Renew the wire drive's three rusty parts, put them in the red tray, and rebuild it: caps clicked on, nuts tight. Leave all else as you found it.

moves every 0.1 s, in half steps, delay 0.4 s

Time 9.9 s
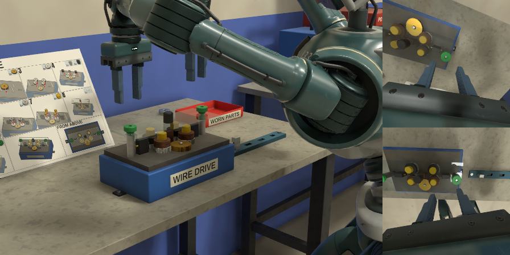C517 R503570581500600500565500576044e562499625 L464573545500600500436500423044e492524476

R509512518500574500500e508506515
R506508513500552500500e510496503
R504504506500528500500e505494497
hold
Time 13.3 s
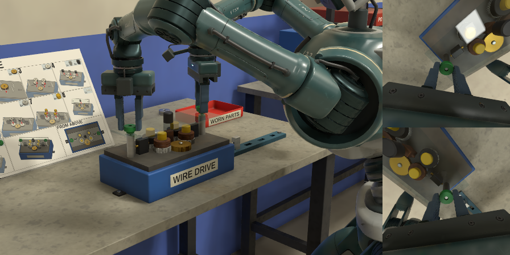C517 R506592587500600500454500589028e553524644 L465590545501600500599500511029e494519478

R499498502500382500500 L497502503499382504500
R499498502500382500500e496516505 L497500501499380502500e500502500
R499498502499382502500 L496500501499382502500
R497498501499382502500 L496500501499382504500e499498502
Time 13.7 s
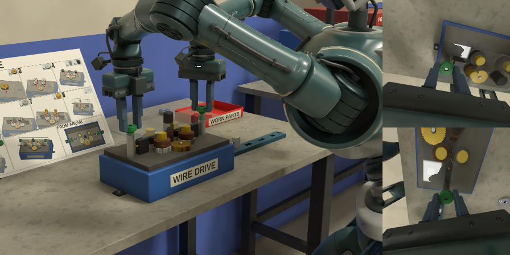C517 R506592587500600500402500520028e552529646 L465590545501600500554500584029e495519479

R497498501499382502500 L496500501497382503500e496504499
R497498501499384502500 L496500501499382502500
R498498499499384502500e497514503 L496500499499382502500e502498501
R498498499499390502500 L498500499499390502500
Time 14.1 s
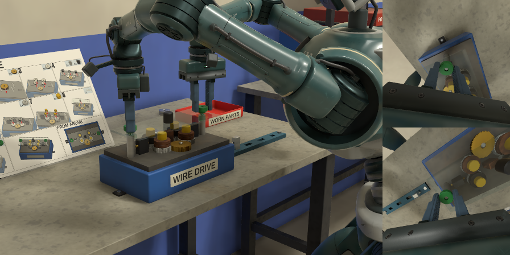C517 R506592587500600500424500435028e551533647 L465590545501600501468500595029e495518479

R498498499499432502500 L498500499499432502500
R498498499499476502500
hold
hold
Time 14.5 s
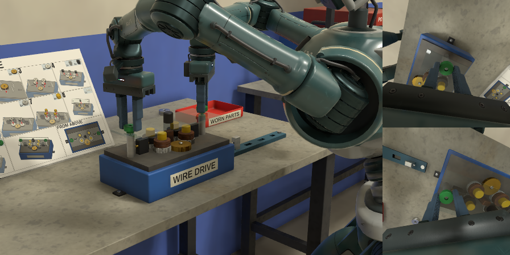C517 R506592588500600500501500400028e550537648 L465590545500600500406500535029e495518479

R500500500500500500500
hold
hold
hold
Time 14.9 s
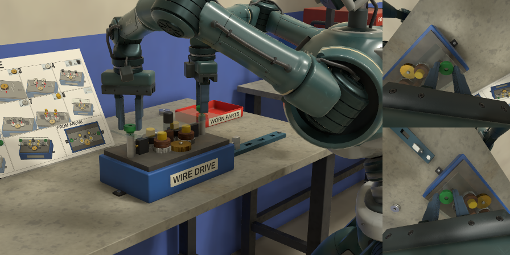C517 R506592588500600500522500403028e550538648 L465590545500600500401500516029e495518479

R500500500500500500510 L498500499499498502510
R500500500500500500509 L498500499499498502509
hold
L500500500
R500500500500504500500 L500500500500504500500
R500500500500540500500 L500500500500542500500
R499500497500584500500 L500500500501588498500
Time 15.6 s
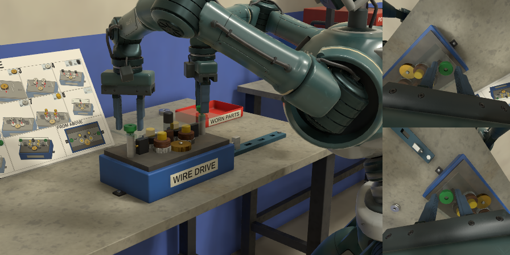C517 R506592588500600500522500403037e550538648 L465590545500600500401500515038e495518479

R499498497500606500500 L502502501501610498500e488522490
R498498499500612500500 L500502500500616500500
R500500500500614500500e506478496 L502500501500618500500
R500500500500614500500 L500500500501618498500
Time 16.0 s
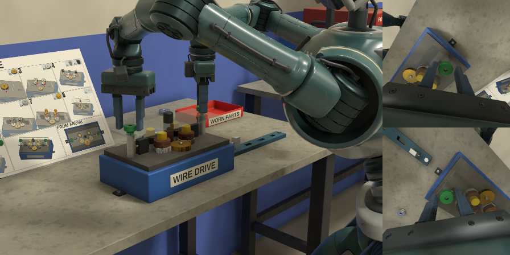C517 R506592587500600500491500400037e550537648 L465590545500600500411500546038e494520478

R500500500500612500500 L500500500501618498500e491518495
R499500502500612500500 L500500500500616500500
R500500500499614502500 L502500501500618500500
R500500500499614502500e508478494 L500502500498618499500e492518498
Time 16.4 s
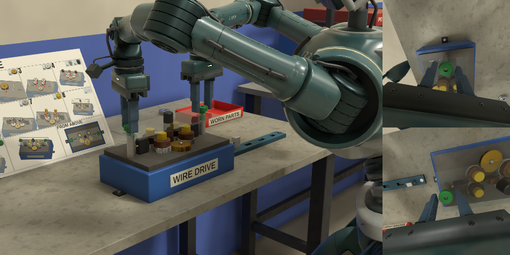C517 R506591587500600500418500442037e551532647 L465590545500600500481500598038e491526476

R502500501498612499500 L500500500500618500500
R500500500498612499500 L500500500501618498500e494514498
R500500500500614500500 L500500500501618498500
R500500500500612500500e506472487 L500500500500616500500
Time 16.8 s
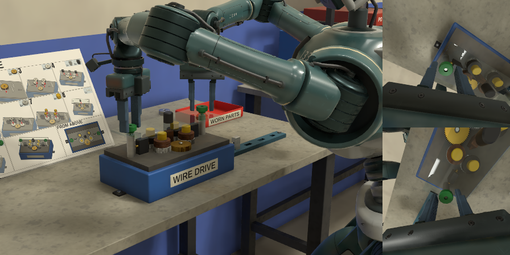C517 R506592587500600500403500524037e552528646 L465590545500600500564500577038e490529475

R500500500500612500500 L500500500500616500500
R500500500500612500500 L502500501500618500500e496512501
R500500500500612500500 L500500500500618500500
R500500500500612500500 L500500500500618500500e496514501
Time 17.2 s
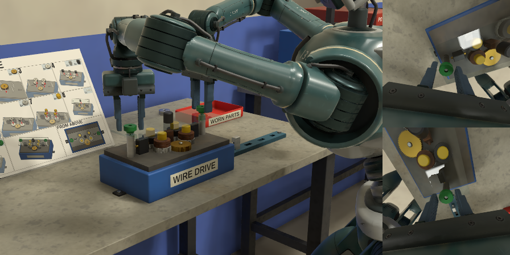C517 R506592587500600500455500589037e553523644 L465590545500600500600500498038e488533474

R500500500500612500500 L500500500501618498500
R499500502500614500500e509470480 L499500502501618498500e497510501
R500500500500614500500 L500500500500616500500
R500498500500612500500 L502500501500616500500
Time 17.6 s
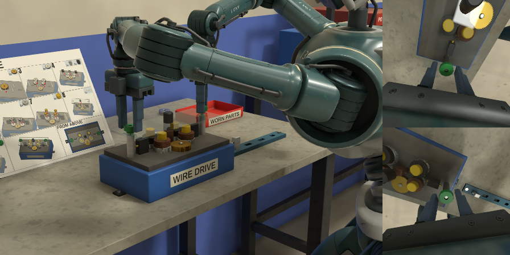C517 R506592587500600500538500593037e555518641 L465590545500600500560500420038e487536474

R500500500500612500500 L500502500501618498500e497508501
R500500500500610500480 L498500499500614500479
R502500501498574499500 L500498500500578500500
R500500500500528500500 L500500500500530500500
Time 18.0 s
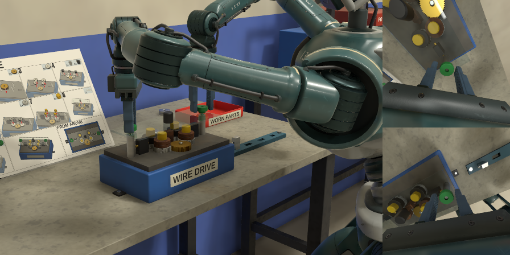C517 R506591587500600500595500531037e557512637 L465590545500600500476500403038e486540474

R499500502500506500500
R499500502500496500500 L501502503500496500500
R500500500500458500500 L501502503500460500500
R500500500500412500500e494520519 L501500503500412500500e503490499
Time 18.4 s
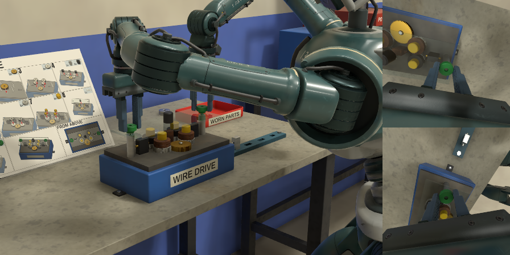C517 R506591587500600500597500478029e558507633 L465590545500600500427500432029e486541474

R500500500500388500500 L501500503500388500500
R500500500500382500500 L501500503499382502500e504486501
R500500500500384500500 L501500503499380502500
R500500500500384500500e493528517 L501500503499380502500e504486501
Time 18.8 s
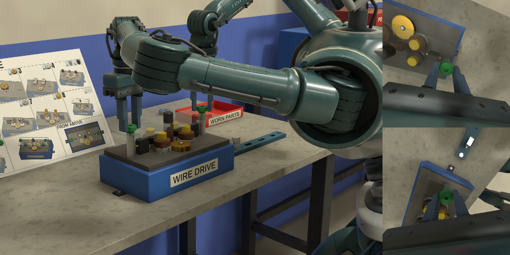C517 R506591587500600500599500510029e557510636 L465590545500600500452500412028e486540473

R500500500500382500500 L501500503499380502500
R500500500500382500500 L501500503499380502500e505482504
R500500500500382500500 L501500503500380500500
R500500500500382500500e494522511 L501500503500380500500
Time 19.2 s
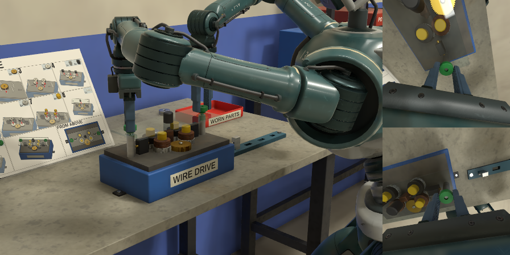C517 R506591587500600500555500584029e555517640 L465590545500600500538500408028e487537473

R500500500500382500500 L501500503499380502500e505482504
R500500500500382500500 L501500503499382502500
R500498500500382500500 L501500503499382502500e505484504
R500498500500384500500 L499500502499380502500
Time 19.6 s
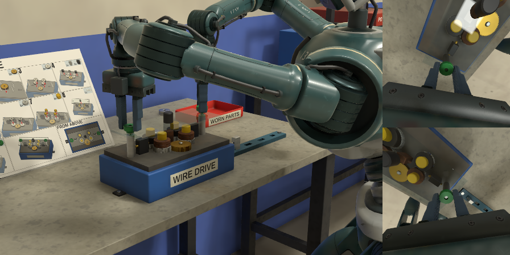C517 R506591587500600500469500595029e554523644 L465590545500600500596500472028e488534474

R500498500499382502500e496520507 L499500502499380504500e509478505
R500498500499382502500 L499500502499382504500
R500498500499382502500 L499500502499380504500e508476507
R500498500499384502500 L499500502499380502500
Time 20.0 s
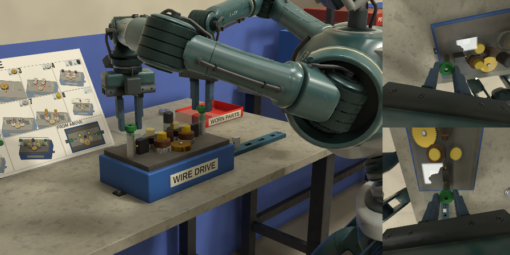C517 R506591587500600500406500535029e552528646 L465590545501600500581499558028e489531474

R500498500499382502500e497516503 L499500502499382502500e510476509
R500498500499382502500 L499500502497382501500
R501498498500382500500 L499500502497380501500e511476512
R501498498500382500500 L500500500499380502500
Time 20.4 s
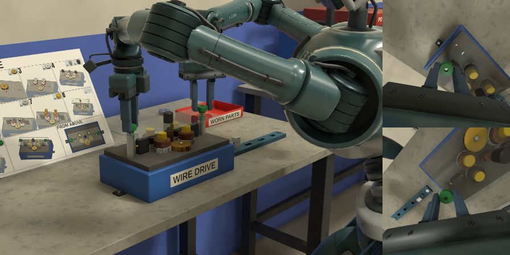C517 R506591588500600500414500449029e551533647 L465590545500600501506499600028e491527475

R501498498500382500500e497514503 L498500499499380502500e515474513
R500498500500386500500 L498500499499384502500
R500498500500422500500 L498500499499422502500
R500498500500470500500 L500500500500470500500
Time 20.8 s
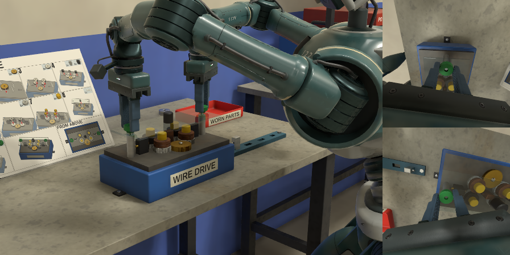C517 R506591588500600500486500401029e550537648 L465590545500600500425500567028e493522477

R501498498500494500500
hold
R500500500
hold
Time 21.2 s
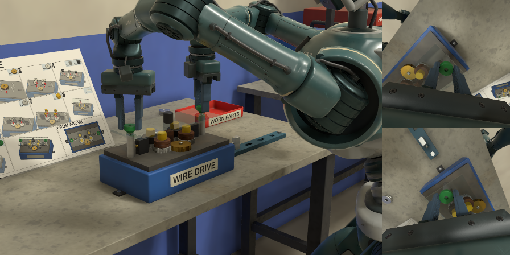C517 R506591588500600500542500409029e549539648 L465590545500600500401500515028e495518478

hold
hold
R500500500500500500510 L500500500500500500510
R500500500500500500509 L500500500500500500509
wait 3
R500500500500532500500 L500500500500532500500
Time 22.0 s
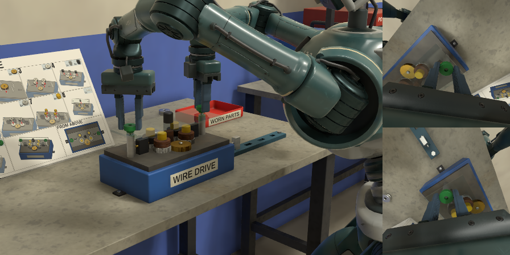C517 R506591588500600500542500409035e549539648 L465590545500600500401500515035e495518478

R500498500500580500500 L500500500500580500500
R501498498500608500500 L500500500500608500500e488522492
R499500497500616500500 L500500500500616500500
R500500500498616499500e505480497 L500500500501618498500e491520495
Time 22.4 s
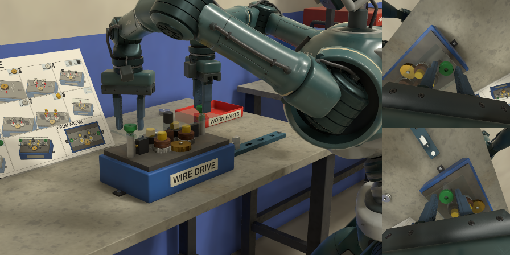C517 R506591588500600500533500406038e550539648 L465590545500600500403500525037e494519478

R500500500498618499500 L500502500501618498500
R499500502500618500500 L500500500500618500500
R500500500500616500500e506480496 L500500500500618500500e491518495
R500500500500616500500 L500500500500616500500
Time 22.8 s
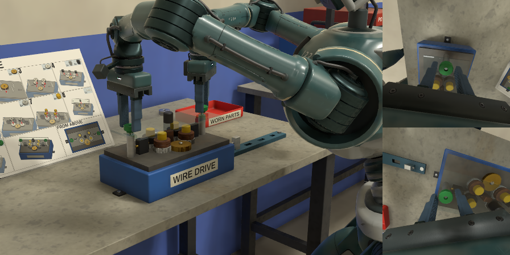C517 R506591587500600500451500413038e550536647 L465590545500600500455500589037e492524476

R500500500500618500500 L500500500500616500500
R500500500500618500500e506478494 L500502500499618497500e494516498
R500500500500616500500 L500500500501618498500
R500500500500618500500 L502500501500618500500
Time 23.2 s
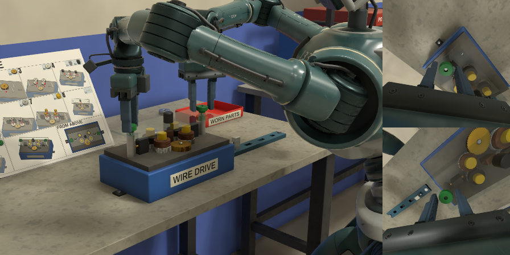C517 R506591587500600500401500483038e551531647 L465590545500600500542500591037e490529475

R500500500500618500500e507476492 L500500500500618500500e496514499
R500500500500616500500 L499500502500616500500
R502500501500616500500 L500500500500616500500e496512501
R500500500500618500500 L500500500501618498500
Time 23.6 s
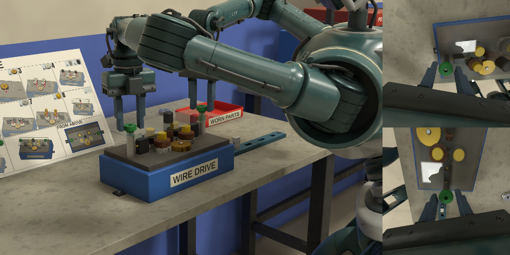C517 R506591587500600500426500567038e552527645 L465590545500600500597500524037e488533474

R500500500500618500500e509470486 L500500500501618498500e496512501
R500500500500618500500 L500500500500618500500
R500498500500616500500 L500500500500618500500
R499500502500618500500 L500500500500618500500e496514499
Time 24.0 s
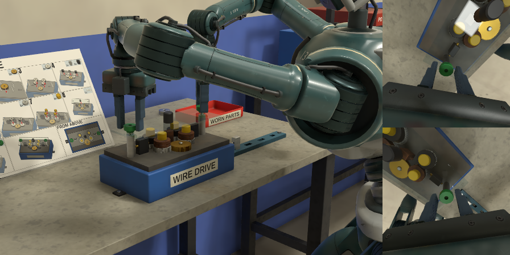C517 R506591587500600500505500600038e554522643 L465590545500600500580500439037e487536474

R499500502500618500500 L500500500501616498500
R500500500500616500500 L500500500501616498500e498508499
R500500500500616500479 L500502500500616500480
R500500500500586500500 L500500500500586500500
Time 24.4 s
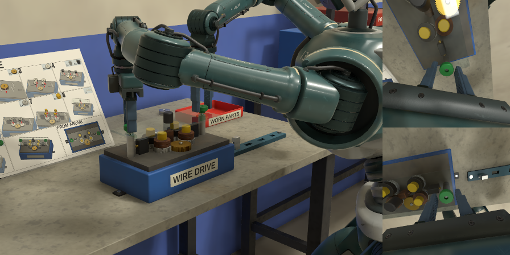C517 R506591588500600500581500558038e556515640 L465590545500600500502500400037e487539474

R500500500500538500500 L500500500500540500500
hold
hold
R500500500500500500500
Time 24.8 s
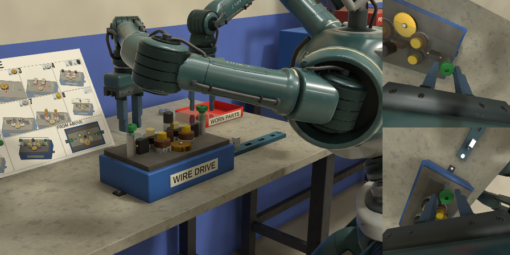C517 R506591587500600500598500482038e557510635 L465590545500600500430500429029e486542474

hold
R500500500500468500500e499504504 L501500503502468501500e502490501
R500500500500420500500 L501500503502420501500
R500500500500392500500 L501500503500390500500
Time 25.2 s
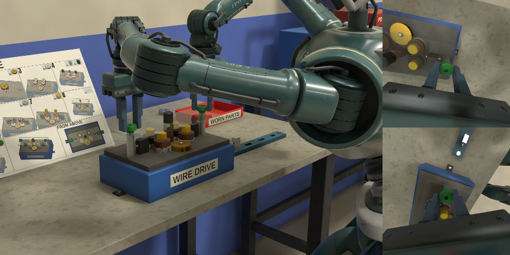C517 R506591587500600500598500478028e557509635 L465590545500600500427500432028e486542474

R500500500500382500500 L501500503500380500500e503486503
R500500500500382500500 L499500502499380502500
R500500500500382500500e493526515 L499500502499382502500
R500500500500382500500 L499500502499382502500e504486501
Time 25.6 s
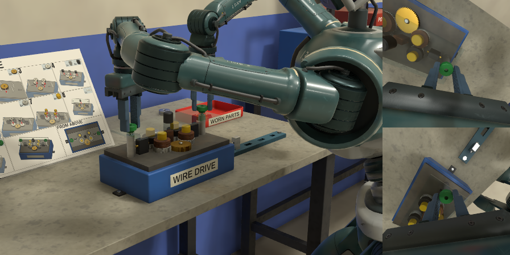C517 R506591587500600500596500528028e556513638 L465590545500600500468500405028e486540473

R500500500500384500500 L499500502499382502500
R500500500500384500500 L499500502499382502500e504486501
R500498500500382500500 L499500502499382502500
R500498500500382500500e495522509 L499500502499382502500e506480502
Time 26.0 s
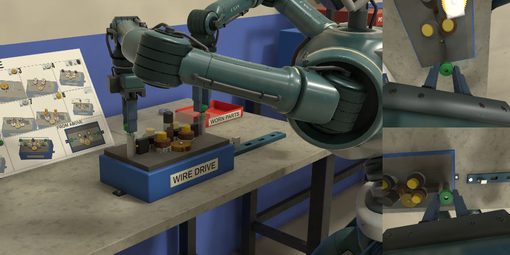C517 R506591587500600500537500593028e555519642 L465590545500600500555500416028e487537474

R500498500500382500500 L499500502499382502500
R500498500500382500500 L499500502499382502500e506484502
R500498500500382500500 L499500502499382502500
R500498500499382502500e496516505 L499500502499384504500e508478502
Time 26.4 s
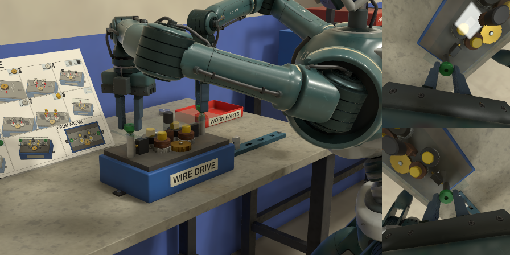C517 R506591587500600500451500587028e553525645 L465590545500600500600499491028e488534474

R500498500499382502500 L499498502499382504500
R500498500500382500500 L499498502499382502500e509478505
R500498500500382500500 L499498502499382502500
R500498500499384502500e497516503 L499498502499382502500
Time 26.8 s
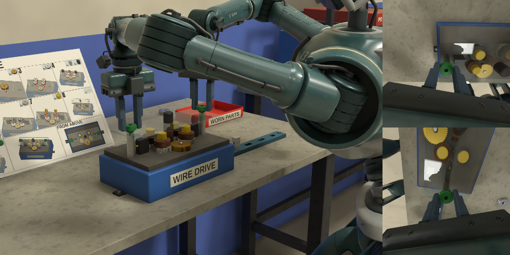C517 R506591587500600500401500516028e552530646 L465590545501600500570499572028e489530475

R500498500499384502500 L499498502497382501500e510476509
R500498500500382500500 L499498502497384501500
R498498499500382500500 L499498502499384502500e513474511
R498498499499382502500e497514501 L499498502499382502500
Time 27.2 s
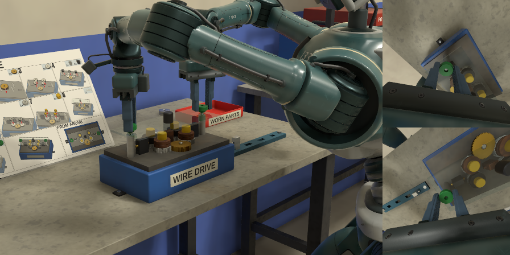C517 R506591588500600500425500433028e551534647 L465590545501600501487499599028e491526475

R498498499499382502500 L499498502499382502500
R498498499500412500500 L499498502499414502500
R499498497500462500500 L499498502500462500500
hold
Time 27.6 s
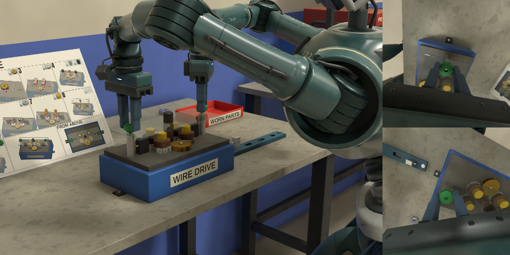C517 R506591588500600500505500400028e550538648 L465590545500600500415500552028e494521477

hold
R500500500500500500500
hold
hold
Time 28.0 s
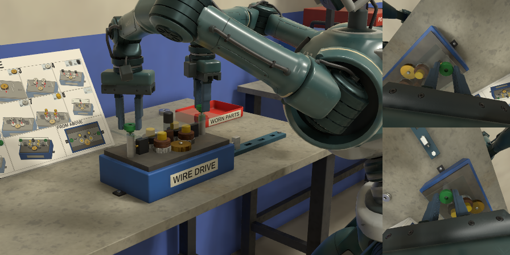C517 R506591588500600500543500410028e549540648 L465590545501600500401501515028e494519478

hold
R500500500500500500510 L499498502499500502510
L499498502499500502509
hold
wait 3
